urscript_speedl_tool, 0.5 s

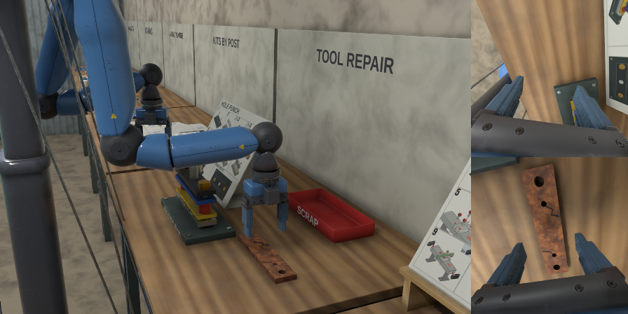R 69 488 1003, 0 100 0, 93 0 36, 78. L -262 398 1421, 0 100 0, 100 0 -6, 80. Base. Camera 569, 0 29 96, 100 0 0

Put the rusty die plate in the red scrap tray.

speedl(in_tool([-0.003, 0.002, 0.102, 0.00, 0.00, 0.00]), a=5) # right
rq_move(53) # right
speedl(in_tool([0.000, 0.000, 0.000, 0.00, 0.00, 0.00]), a=5) # left
rq_move(37) # left
set_base([0.000, 0.000, 0.000])
